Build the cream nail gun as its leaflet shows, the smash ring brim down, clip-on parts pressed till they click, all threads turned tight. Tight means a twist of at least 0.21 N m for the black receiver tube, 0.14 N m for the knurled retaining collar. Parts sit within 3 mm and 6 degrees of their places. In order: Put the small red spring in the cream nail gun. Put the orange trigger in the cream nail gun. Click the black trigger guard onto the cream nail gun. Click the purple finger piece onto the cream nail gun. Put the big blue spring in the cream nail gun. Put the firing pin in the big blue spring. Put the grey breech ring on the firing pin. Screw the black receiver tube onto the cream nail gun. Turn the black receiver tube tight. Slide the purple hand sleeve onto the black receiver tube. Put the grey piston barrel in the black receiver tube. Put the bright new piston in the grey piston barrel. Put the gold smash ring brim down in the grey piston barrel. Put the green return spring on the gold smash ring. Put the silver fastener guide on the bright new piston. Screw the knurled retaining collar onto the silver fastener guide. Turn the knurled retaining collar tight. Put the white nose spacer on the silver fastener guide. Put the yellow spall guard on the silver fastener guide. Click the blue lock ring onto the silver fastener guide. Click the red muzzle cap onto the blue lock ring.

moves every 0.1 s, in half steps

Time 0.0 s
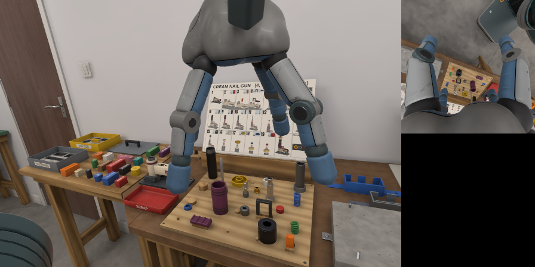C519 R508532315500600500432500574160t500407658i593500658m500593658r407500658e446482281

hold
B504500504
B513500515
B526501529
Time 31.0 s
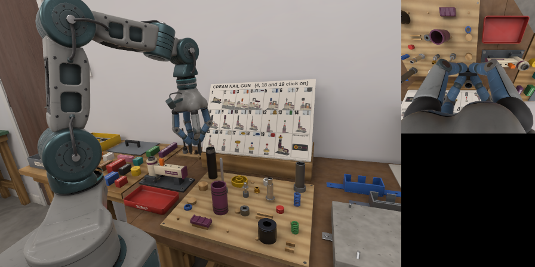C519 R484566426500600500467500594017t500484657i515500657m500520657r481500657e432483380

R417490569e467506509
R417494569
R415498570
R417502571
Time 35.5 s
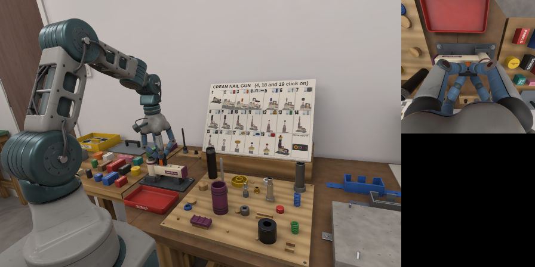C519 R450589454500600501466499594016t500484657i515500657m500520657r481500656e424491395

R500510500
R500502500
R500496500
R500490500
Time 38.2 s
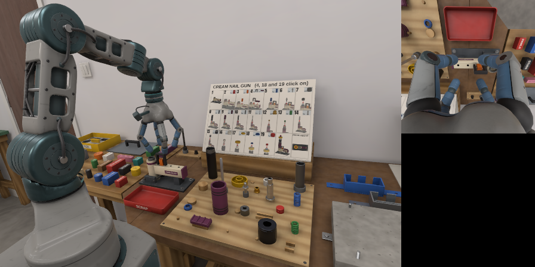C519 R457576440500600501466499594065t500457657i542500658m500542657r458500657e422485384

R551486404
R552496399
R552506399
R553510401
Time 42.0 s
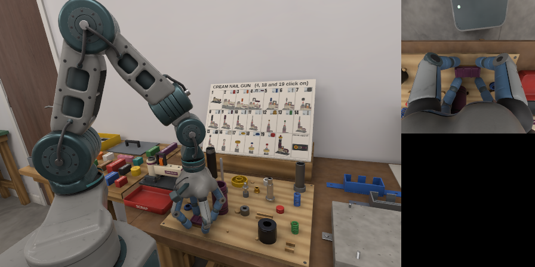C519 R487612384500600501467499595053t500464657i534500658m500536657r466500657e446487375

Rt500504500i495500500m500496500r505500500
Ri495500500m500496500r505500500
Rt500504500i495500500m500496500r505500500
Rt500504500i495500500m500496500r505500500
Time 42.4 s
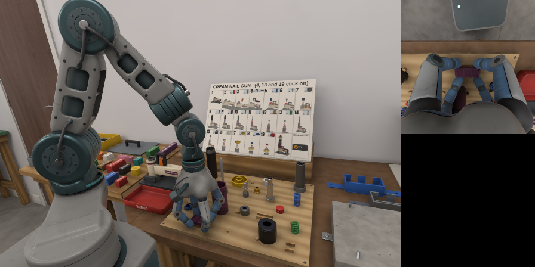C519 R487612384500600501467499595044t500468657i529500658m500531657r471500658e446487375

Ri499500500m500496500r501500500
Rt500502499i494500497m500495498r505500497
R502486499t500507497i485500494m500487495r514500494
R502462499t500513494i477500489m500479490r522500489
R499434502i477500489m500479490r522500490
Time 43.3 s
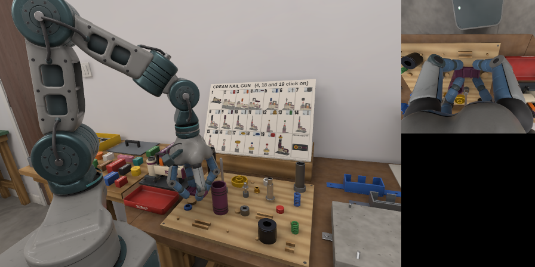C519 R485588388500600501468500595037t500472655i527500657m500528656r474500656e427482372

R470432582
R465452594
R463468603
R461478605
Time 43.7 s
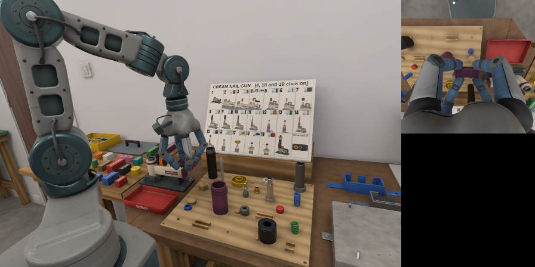C519 R478577407500600500468500595038t500471656i527500657m500528656r474500656e422482372

R460484608
R460492608
R460498608
R461504603
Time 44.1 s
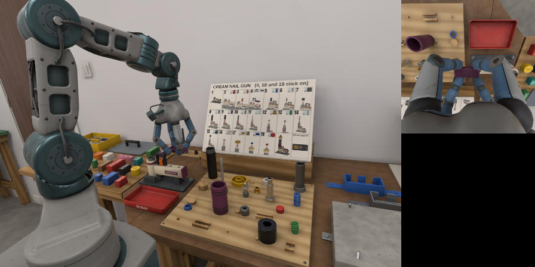C519 R470574429500600500468500595038t500471656i527500657m500528656r474500656e425484379

R465514594
R470522576
R479528555
R488530532502500499500e501516529
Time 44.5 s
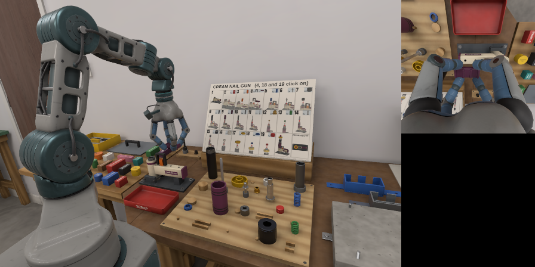C519 R464578446500600500467500595038t500471656i527500657m500528656r474500656e428487389

R495532514
R499524502
hold
hold
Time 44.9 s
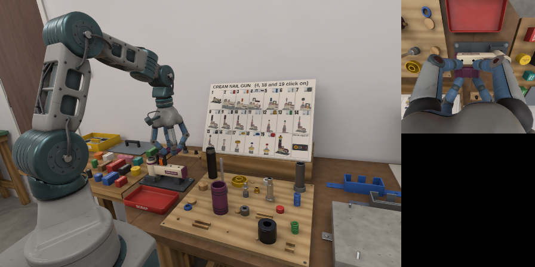C519 R463583448500600500468500595038t500471656i527500657m500528656r474500656e428488391

hold
hold
hold
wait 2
R500516500500498500500
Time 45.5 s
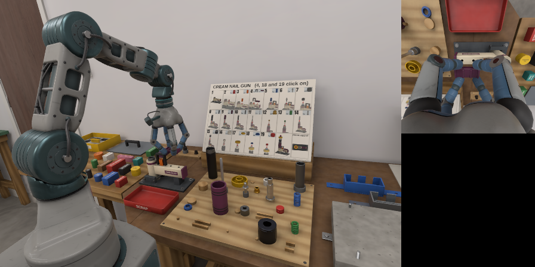C519 R463583447500600500468500595038t500471656i527500657m500528656r474500656e428488391

R500534500500496500500
R500544500500496500500
R500542500500496500500
R500534500500496500500
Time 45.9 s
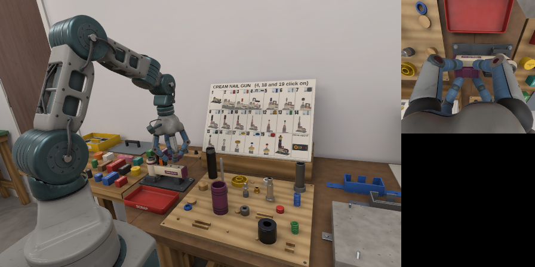C519 R463591447500600500465500594038t500471656i527500657m500528656r474500656e430490394

R500526500
R500520500
R500516500
R499516498
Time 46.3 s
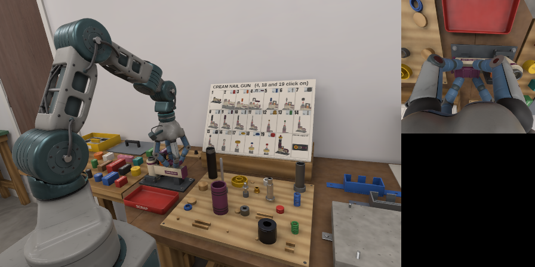C519 R463596448500600500464500593038t500471656i527500657m500528656r474500656e431491396

R499514498
R500508500
hold
hold
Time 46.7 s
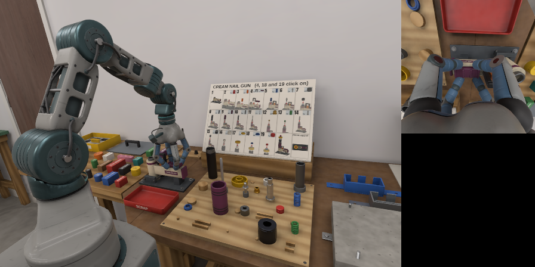C519 R463598448500600500464500593038t500471656i527500657m500528656r474500656e431492397

R500506500
R500510500
R499514498
R499520498
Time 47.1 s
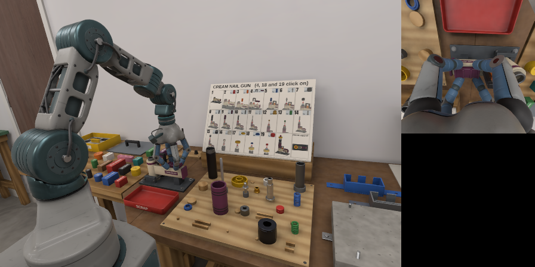C519 R463598448500600501464499593038t500471655i527500656m500528656r474500656e431492397

R500524500
R500528500
hold
R501526498
hold
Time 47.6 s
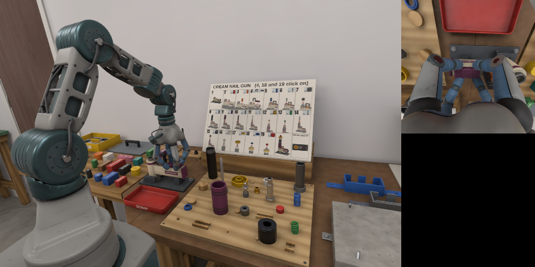C519 R463599448500600501464499593037t500471655i527500656m500528656r474500656e432492397

hold
R501516498
R499506498
R499498498
R501492498
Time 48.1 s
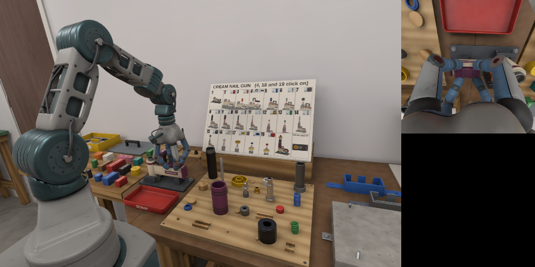C519 R463598448500600500464500593038t500471655i527500656m500528656r474500656e431492397

R501490498
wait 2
R501492498t500506498i489500496m500490496r511500496
R501494498t500499500i500500499m500499500r501500500
Rt500498500i502500500m500502500r498500500
Rt500496500i504500500m500504500r496500500
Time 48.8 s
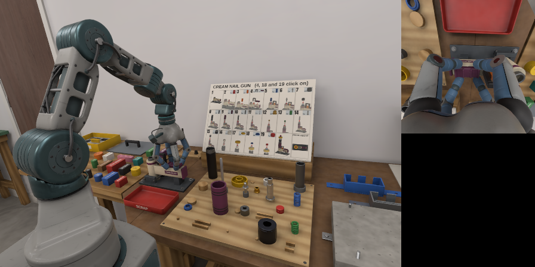C519 R463598448500600500464500593042t500469656i529500657m500530657r472500657e431492396

Rt500491501i511500500m500509500r488500500
Rt500488501i513500500m500511500r486500500
Rt500493501i509500500r490500500
Rm500504500r496500500
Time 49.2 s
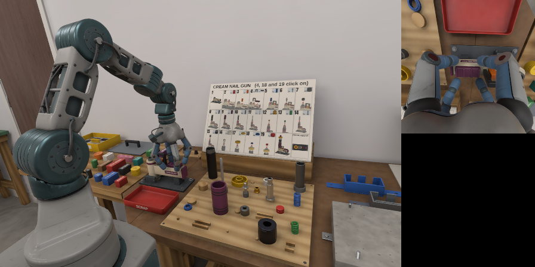C519 R463597447500600500464500593063t500459657i540500657m500541657r459500657e431492396

R500488500
R502466499
R511446495t500511500i489500500m500489500r511500500
R526436487
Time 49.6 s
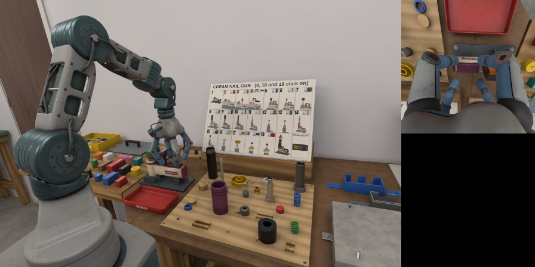C519 R464591447500600500464500593059t500461657i539500657m500540657r461500657e430490394

R545440476t500511500i489500500m500489500r512500500
R568448466t500501500i499500500m500499500r501500500
R584458457t500504499i493500498m500493498r507500498
R593470453t500504500i496500500m500496500r505500500
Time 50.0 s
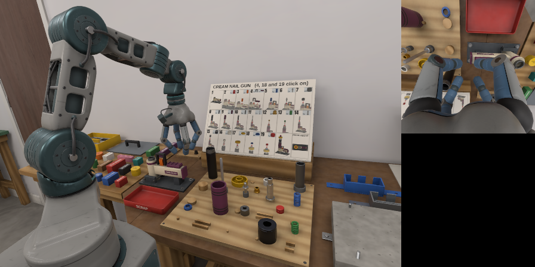C519 R476579440500600500464500593041t500470657i530500657m500531657r470500657e434487389

R594480450500502500500r504500501
R596486448t500503501i498500501m500498501r502500501e542506495
R598490449t500503499i495500499m500496499r505500498
R596494450t500509497i486500495m500486495r514500494
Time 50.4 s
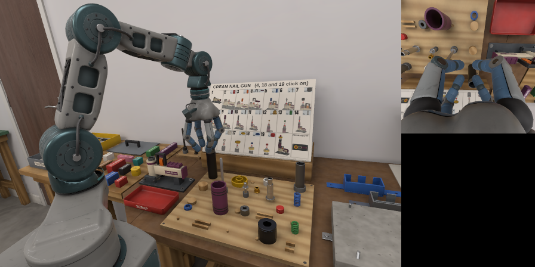C519 R497576429500600501465499594031t500475657i525500657m500526657r475500657e443487387

R598498449t500499500i500500501m500499500r500500501
R598502447498502501500t500497501m500503502r496500502
R596504448m500506503
R596506450499502498500i503500501
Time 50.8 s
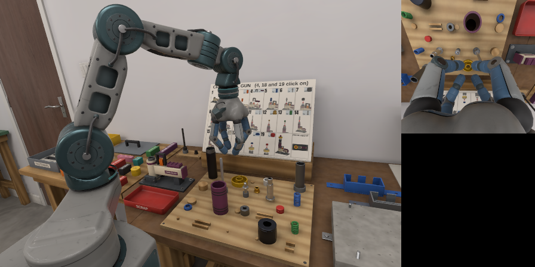C519 R517576418499600500465500594030t500475657i524500657m500524657r476500657e457489387

R596510450
R596514450
R596522450
R594528450
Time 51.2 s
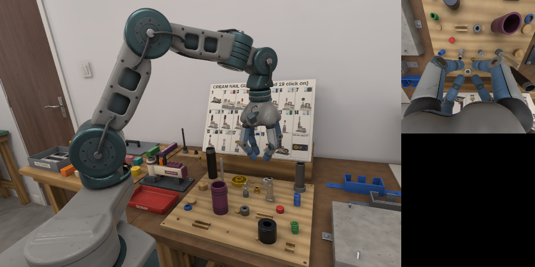C519 R538579408500600500466500594030t500475657i525500658m500525657r475500657e473493385

R587536452e572536489
R580544458
R564550467499502498500
R545550476
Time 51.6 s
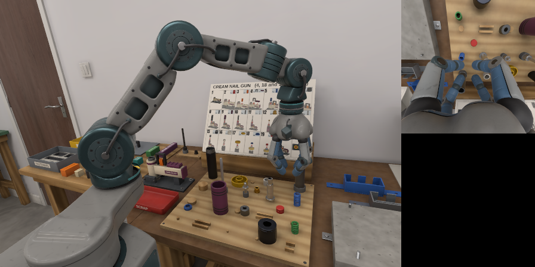C519 R555588399499600500466500594030t500475657i525500658m500525657r475500657e488501383

R526546487
R509536496
R502524499
R498512501
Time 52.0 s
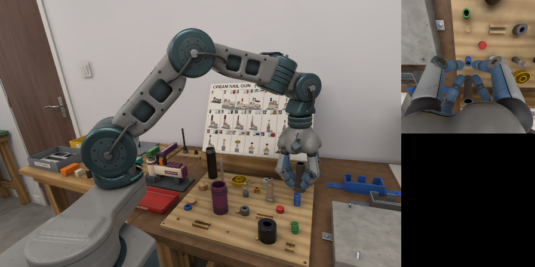C519 R558596397500600500466500594031t500475657i525500658m500525657r475500657e492504383

hold
hold
hold
R498516499
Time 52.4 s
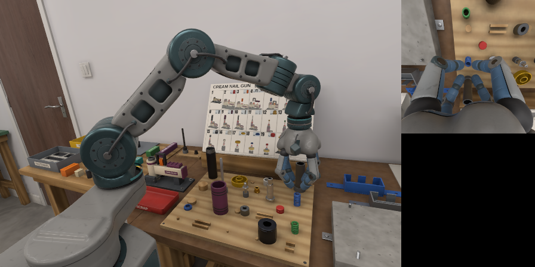C519 R558596397500600500466500594031t500475657i525500658m500525657r475500657e492504383

R497532497
R499540498
R499538498t500504500i495500500m500495500r505500500
R500532500
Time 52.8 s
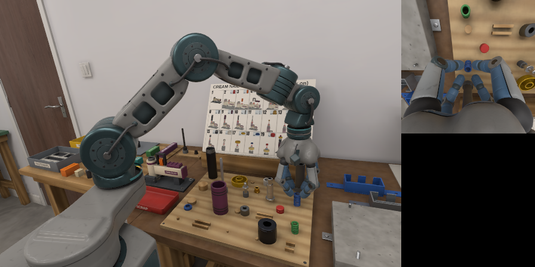C519 R558604397500600500466500594029t500476657i524500658m500524658r476500657e494507383

R500524500t500504500i495500500m500495500r505500500
R500512500t500504500i494500500m500495500r505500500
Rt500504500i495500500m500495500r505500500
Rt500504500i494500500m500495500r505500500
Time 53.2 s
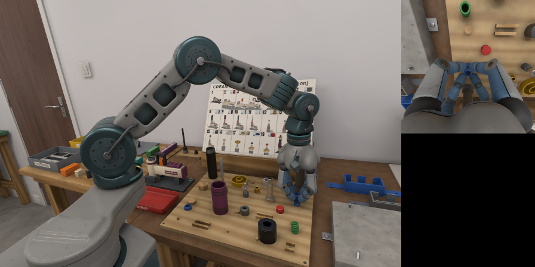C519 R558607397500600500466500594017t500481657i518500658m500518658r482500658e495508384

Rt500504501i499500500m500497500r500500499
Rt500501499i495500498m500496498r504500498
Rt500504497i491500495m500491495r509500495
Rt500507496i486500493m500487493r514500494
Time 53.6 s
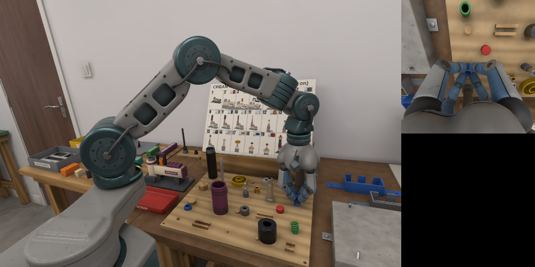C519 R558607397500600500466500594015t500482657i516500658m500516658r483500657e495508384

R500486500i487500493r513500494
R498462501t500507497
R489436505
R474414513
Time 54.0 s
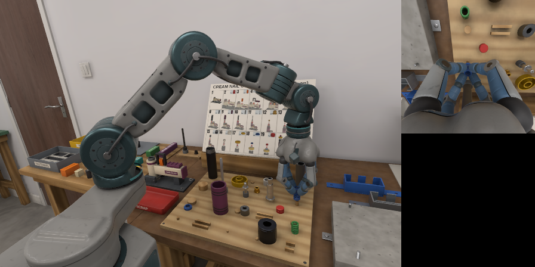C519 R557600397500600500467500594014t500483657i516500658m500516657r483500657e492504383

R457408524
R438414533501500502500
R424430541
R414442543
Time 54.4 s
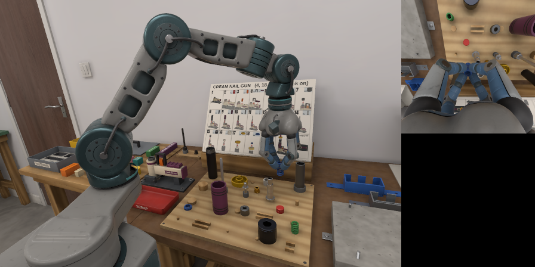C519 R545582404500600500467500594014t500483657i516500658m500516657r483500657e478495384

R409452547e416476510
R406458550
R402466551
R402472551
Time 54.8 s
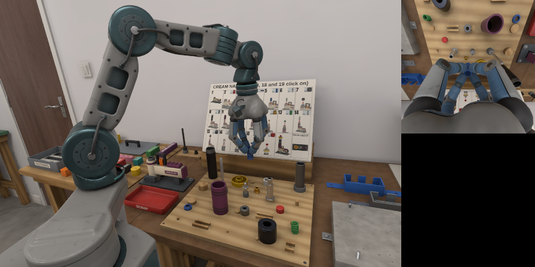C519 R525573414501600500467500594014t500483657i516500658m500516657r483500657e461490386

R402476551
R400480553
R400482553
R400484553
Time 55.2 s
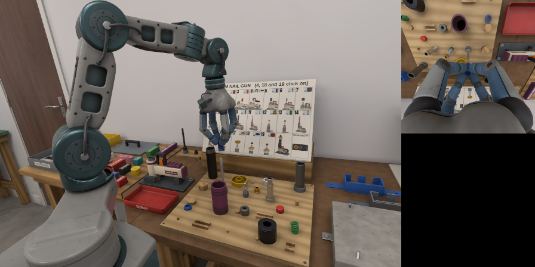C519 R504569425500600500467500594014t500483657i516500658m500516657r483500657e445486386

R400486553
R400488551
R400486551
R400488551
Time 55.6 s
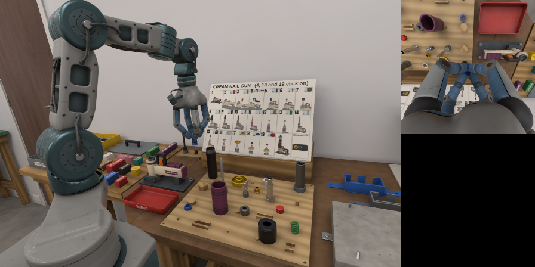C519 R483566436500600500467500594014t500483657i516500658m500516657r483500657e434485385

R400490553
R400492553
R400496553e459506511
R400498553e462510514
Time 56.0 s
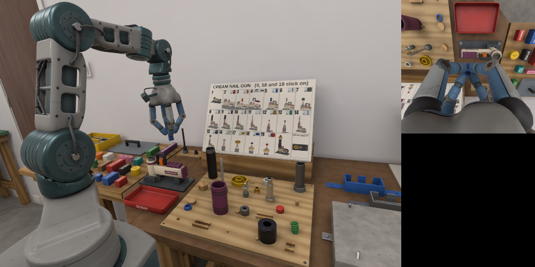C519 R461564447500600500467500594014t500483657i516500658m500516657r483500657e425485386

R404502550
R415508545
R431514537
R449520526
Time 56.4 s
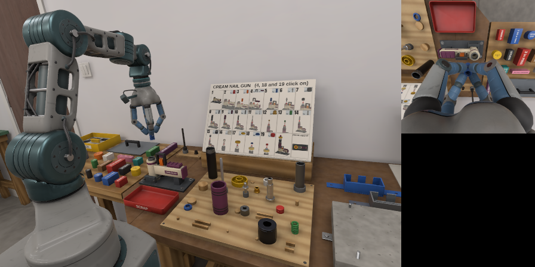C519 R443566457500600499467501594014t500483657i516500658m500516657r483500657e419487390

R473526515
R489528507
R498522501
hold
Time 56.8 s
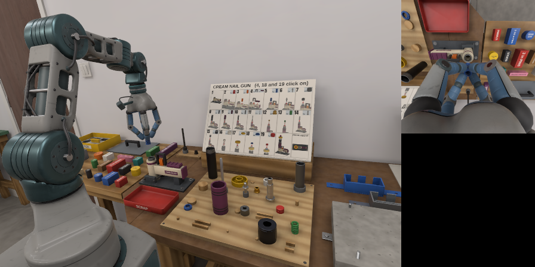C519 R439571459500600500466500594014t500483657i516500658m500516657r483500657e418488392

R502502499
hold
hold
hold
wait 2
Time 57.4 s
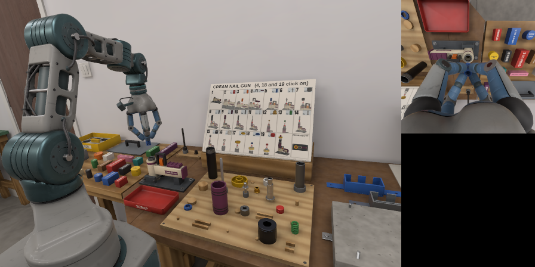C519 R439571459500600500467500594014t500483657i516500658m500516657r483500657e419488392

R500518500
R501538502
R501548502
R501546502
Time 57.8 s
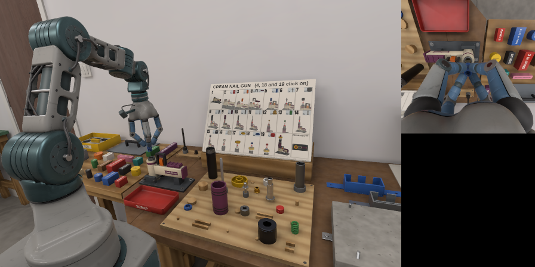C519 R439579459500600500467500594014t500483657i516500658m500516657r483500657e419489394

R500536500
R500526500
R502522499
R501520498
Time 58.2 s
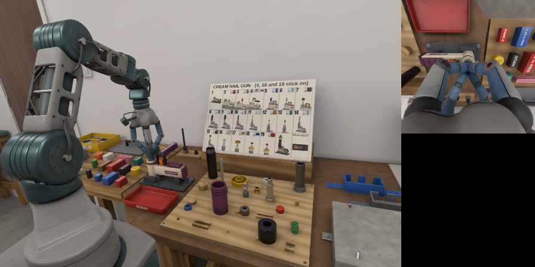C519 R439585459500600500467500594014t500483657i516500658m500516657r483500657e420491396

R500520500
R498520501
R498522501
R500520500
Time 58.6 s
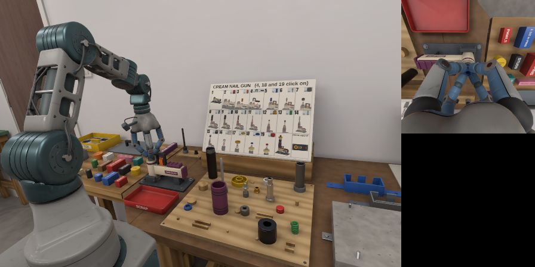C519 R439589459500600500467500594014t500483657i516500658m500516657r483500657e420492397

hold
hold
hold
R499500498
hold
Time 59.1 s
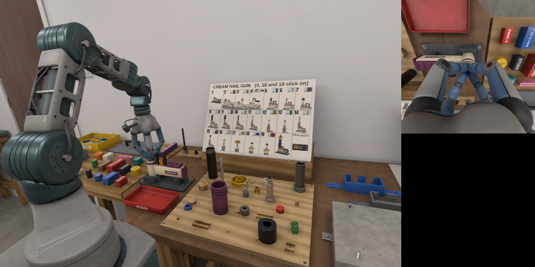C519 R439590459500600500467500594014t500483657i516500658m500516657r483500657e420492398

R500500500
Rt500503498i494500497m499494497r506500497
R500502500t500501500i499500500m500501500r499500500
Rt500498500i502500500m500502500r498500500
Rt500496500i504500500m500504500r496500500
hold
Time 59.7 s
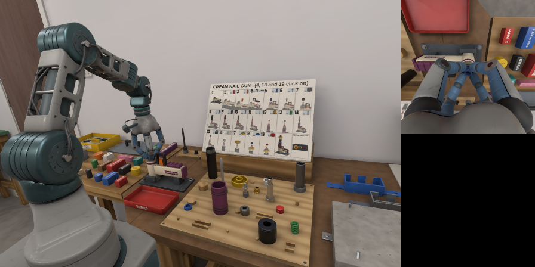C519 R439591459500600500467500594018t500481657i518500658m500518658r481500658e420492398

Ri504500500m500503500
Rm500502500
Rr499500500
R500496500i498500500m500499500r501500500
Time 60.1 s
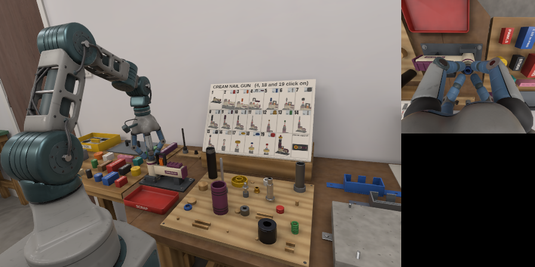C519 R439591459500600500467500594023t500479657i522500658m500521658r479500658e420492398

R502476499t500502499i493500497m500494498r506500498
R506454498t500501501i498500500m500499500r501500500
R520440491t500502499i496500498m500496498r504500498
R538438480t500498501i502500501m500501501r499500501
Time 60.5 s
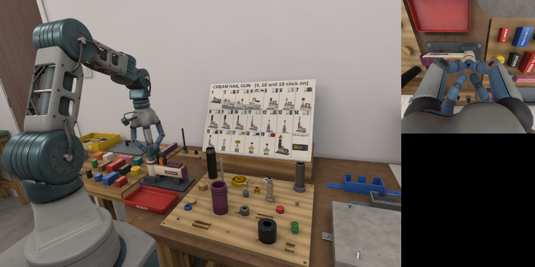C519 R441582458500600500467500594019t500480657i518500657m500518657r482500657e420490394

R560444468t500500501m500502501
R576454459t500500501r498500501
R589468452e521492478
R596478448
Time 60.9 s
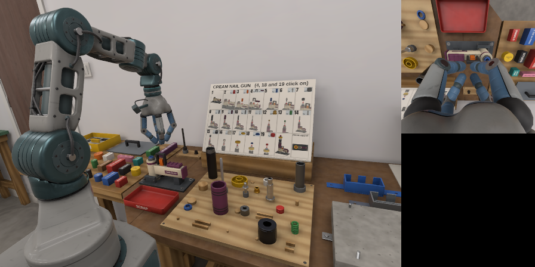C519 R456573450500600500467500594021t500480658i519500657m500520658r480500657e424487388

R596486448
R598492449
R598496447
R598498447
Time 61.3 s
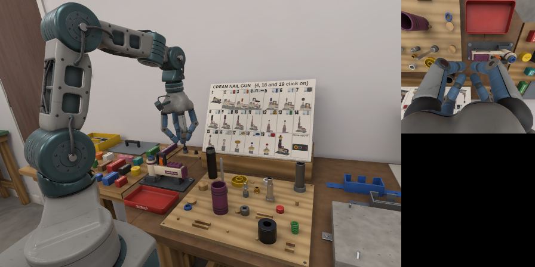C519 R476570439499600500466500594021t500480658i519500657m500520658r480500657e432486386

R598502447499502498500
R598506447
R598510447
R598514447
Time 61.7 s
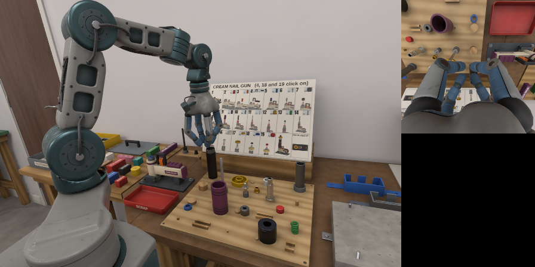C519 R497571428500600500467500594021t500480658i519500657m500520658r480500657e442486386

R596524450
R591532451
R581544456e561522505
R567554464e555526506
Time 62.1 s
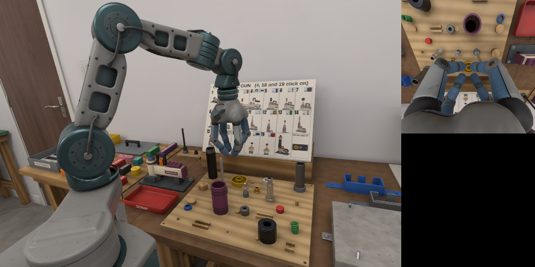C519 R517578417500600500467500594021t500480658i519500657m500520658r480500657e456489386

R543562476
R526564487
R511552493
R501536498
